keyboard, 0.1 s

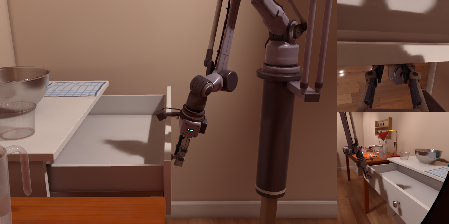R 29 451 986, -24 95 20, 0 -21 98, 33. Camera 1152, 0 30 95, 100 1 0

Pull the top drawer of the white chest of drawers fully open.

> d11 l2 x33
